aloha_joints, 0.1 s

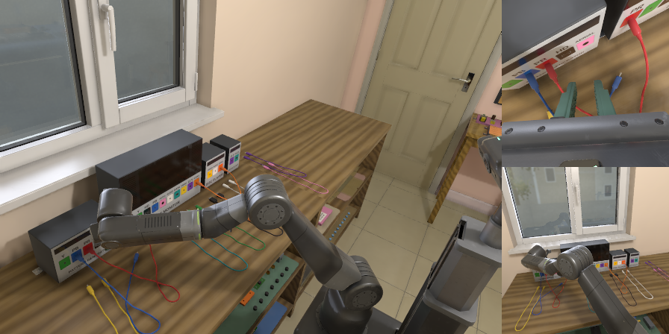R joints -42 53 43 -23 74 70, 684 365 96, 39 -17 -91, -40 -92 0, 24. Torso joints 282. Base. Camera 7 811 851, 42 -74 -52, -83 -55 11
[-0.730, 0.920, 0.759, -0.407, 1.292, 1.218, 0.22, 0.282, 0.000, 0.000, 0.000]

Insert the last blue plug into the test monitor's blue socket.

[-0.733, 0.918, 0.774, -0.426, 1.338, 1.356, 0.22, 0.282, 0.000, 0.000, 0.000]
